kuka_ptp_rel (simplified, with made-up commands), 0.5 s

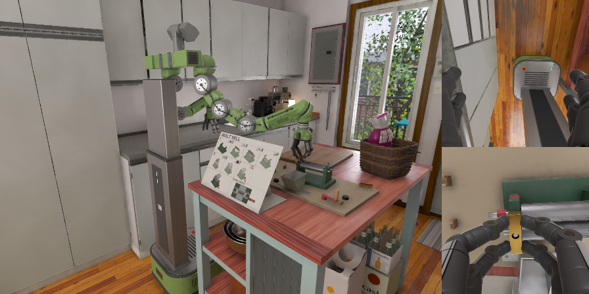R joints 61 37 12 66 117 151 141, 349 -675 140, 1 0 -100, 9 -100 1, 10, tips 18 -13 146, 18 12 146, -18 13 146, -18 -12 147. L joints 3 -45 92 65 59 -147 146, 407 212 139, 0 0 -100, 0 -100 0, 126, tips 18 74 147, 18 -74 147, -18 -74 147, -18 74 147. Torso joints 830. Base. Camera -797 -1426 566, 60 75 -27, 78 -63 -2

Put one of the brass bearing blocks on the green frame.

R: PTP_REL {A1 0.04, A2 0.73, A3 -3.20, A4 0.27, A5 4.18, A6 -5.11, A7 4.12}
R: GRIP(0.0)
L: PTP_REL {A1 -0.11, A2 0.07, A3 0.02, A4 -0.10, A5 -0.03, A6 0.00, A7 0.10}
